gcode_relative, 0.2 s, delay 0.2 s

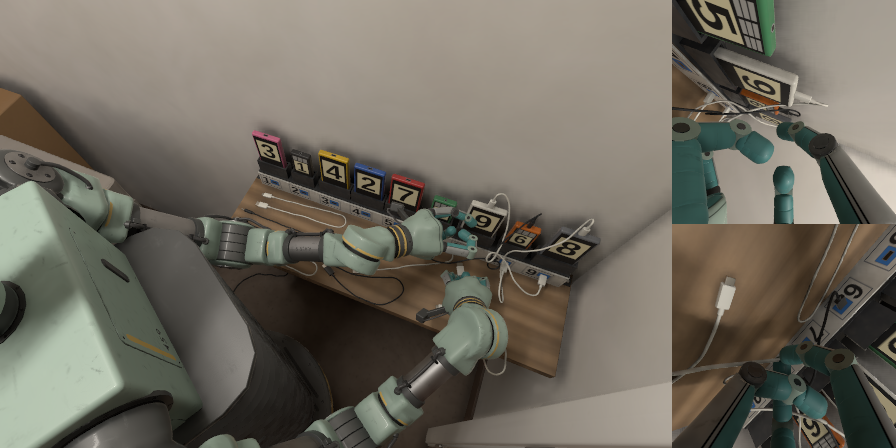R 607 -178 862, 51 42 -75, 56 50 66, 10, tips 0 28 101, 5 1 140, -6 1 140. L 642 -122 1003, 92 -27 -26, 38 65 66, 10, tips 0 0 146, 16 -10 108, -17 -10 109. Base. Camera 239 -287 1705, 25 41 -88, 80 -59 -5

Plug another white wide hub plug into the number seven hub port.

T1 G91 G1 X11.1 Y8.1 Z-6.4 A0.8 B-0.3 C-4.2 S12.1
T2 G91 G1 X0.0 Y0.0 Z0.0 A0.0 B0.0 C0.0 S10.1
